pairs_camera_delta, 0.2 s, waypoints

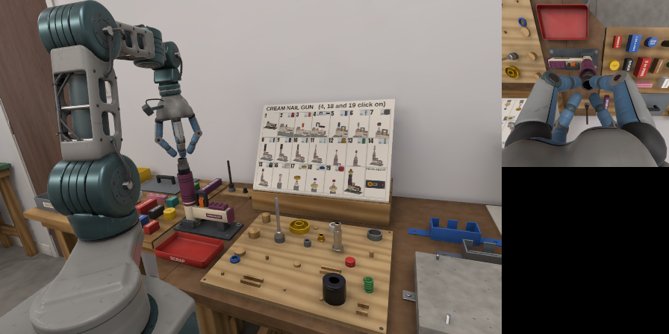R -206 -51 859, 11 94 32, -32 -27 91, 27, tips 0 -23 157, 23 0 157, 0 23 157, -23 0 157. Base. Camera 446, -11 -94 -31

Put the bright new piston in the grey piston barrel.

position x=+23 y=-11 z=-18 rotation rx=-0.1 ry=+0.0 rz=+0.0 grip=-4 thumb thumb_x=+0 thumb_y=+2 thumb_z=-1 index index_x=-4 index_y=+0 index_z=-2 middle middle_x=+0 middle_y=-4 middle_z=-2 ring ring_x=+4 ring_y=+0 ring_z=-2
